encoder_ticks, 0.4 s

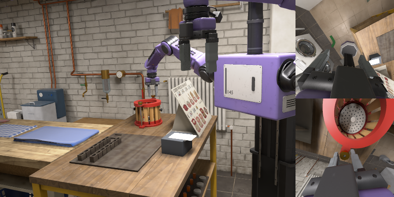R joints 154 53 -88 65 49 -77 -148, 91 -804 171, 0 1 -100, 93 -36 0, 38. L joints 149 22 39 70 4 -117 65, 536 210 436, 0 0 -100, 0 -100 0, 94. Torso joints 828. Base. Camera 1006 772 494, -48 -86 -19, -87 49 -6
3795,2648,1049,2784,2606,1174,364,38,3747,2298,2497,2845,2097,713,2786,94,828,0,0,2048

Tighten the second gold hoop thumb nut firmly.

3794,2650,1050,2781,2606,1173,362,0,3746,2296,2497,2844,2097,713,2786,94,828,0,0,2048
